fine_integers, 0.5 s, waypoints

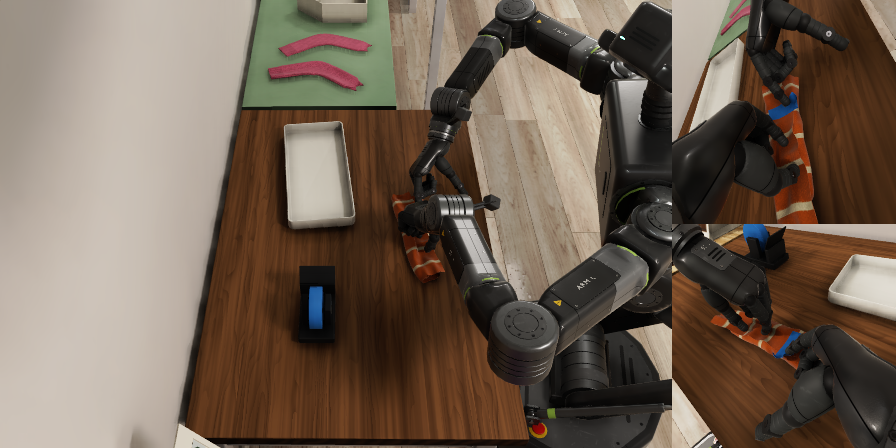R 418 -10 37, -46 50 -74, 82 55 -14, 67, tips 15 -12 123, 15 97 126, 6 43 75, -10 40 66, -21 39 60. L 439 102 26, 0 0 -100, -53 85 0, 14, tips 15 -27 124, 15 -69 125, 6 -43 73, -10 -40 65, -22 -39 59. Base. Camera 421 1033 1078, 15 -66 -74, -98 -21 -1
41758,-986,3703,-11987,-21000,-2857,6695,1479,-1201,12292,1452,9682,12581,579,4305,7482,-987,4018,6625,-2145,3908,5975,43929,10212,2647,-8581,30218,-78,1401,1514,-2724,12376,1500,-6905,12513,592,-4345,7261,-991,-4043,6501,-2169,-3949,5873,0,0,0

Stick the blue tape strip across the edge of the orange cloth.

41293,-1309,3265,-12022,-20970,-2791,6655,1474,-1189,12296,1335,9563,12590,578,4304,7471,-1060,4002,6591,-2081,3910,6025,43935,10247,2560,-8597,30211,-42,1360,1528,-2710,12379,1463,-6853,12509,576,-4355,7283,-994,-4044,6503,-2132,-3950,5836,-15,-4,-1
